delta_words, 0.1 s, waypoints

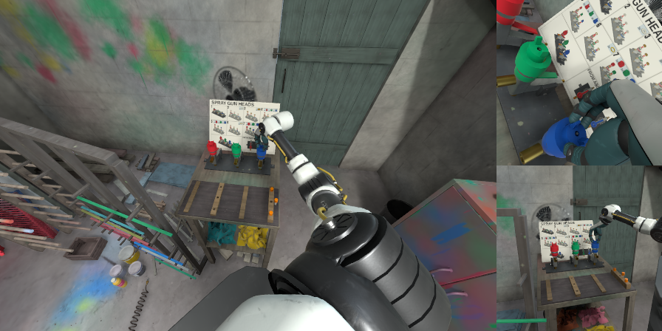R 68 554 678, 0 100 0, -51 0 86, 24, tips 15 27 124, 24 65 125, 6 66 125, -10 43 56, -22 42 51. Base. Head -40 45. Camera 1538, 0 71 70, 100 0 0

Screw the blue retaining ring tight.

R right 0 cw 1 close 14t500508499i499495499m500495498r500500500l501499501 B500500499 E503500
